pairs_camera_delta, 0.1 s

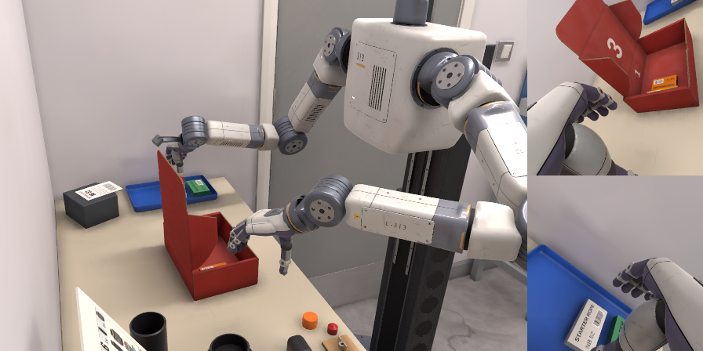R -283 -19 1507, -13 83 55, -46 -54 71, 81, tips 15 -1 124, 21 95 125, 4 95 125, -12 95 122, -27 93 108. L -2 159 932, -18 85 49, 81 41 -41, 86, tips 15 4 125, 21 -97 125, 4 -97 125, -12 -98 122, -28 -98 106. Base. Camera 710, 4 -91 -41

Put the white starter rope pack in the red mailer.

R: position x=-10 y=+21 z=+26 rotation rx=-5.0 ry=+4.2 rz=-1.4 grip=+1 index index_x=+0 index_y=+0 index_z=+0 middle middle_x=+1 middle_y=+1 middle_z=+0 ring ring_x=+0 ring_y=+0 ring_z=+0 little little_x=-1 little_y=+4 little_z=-2 | L: position x=+0 y=+0 z=+0 thumb thumb_x=+0 thumb_y=+0 thumb_z=+0 index index_x=+0 index_y=+0 index_z=+0 middle middle_x=+0 middle_y=+0 middle_z=+0 ring ring_x=+0 ring_y=+0 ring_z=+0 little little_x=-1 little_y=-1 little_z=+0 | base forward=+0 left=+0 turn_left=+0.0
